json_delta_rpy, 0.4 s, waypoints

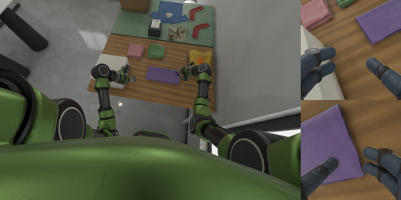R 629 -155 62, 23 15 -96, -30 -93 -22, 32, tips 0 -25 146, 12 24 147, -12 24 146. L 511 208 193, 70 -18 -69, -49 -83 -27, 40, tips 0 29 146, 12 -28 146, -12 -28 147. Base. Camera 88 8 871, 35 5 -93, 15 -99 0

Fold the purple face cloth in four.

{"right": {"position": {"x": 14.1, "y": 14.5, "z": -21.5}, "rotation": {"roll": -4.6, "pitch": 7.9, "yaw": 13.7}, "grip": 0.25, "thumb": {"thumb_x": 0.0, "thumb_y": -0.1, "thumb_z": 0.0}, "index": {"index_x": 0.0, "index_y": 0.1, "index_z": -0.1}, "middle": {"middle_x": 0.0, "middle_y": -0.3, "middle_z": 0.8}}, "left": {"position": {"x": -16.5, "y": 61.3, "z": 22.2}, "rotation": {"roll": -5.2, "pitch": 1.9, "yaw": 10.4}, "thumb": {"thumb_x": 0.0, "thumb_y": -0.4, "thumb_z": -0.1}, "index": {"index_x": 0.0, "index_y": 0.4, "index_z": -0.1}, "middle": {"middle_x": 0.0, "middle_y": 0.4, "middle_z": -0.1}}}
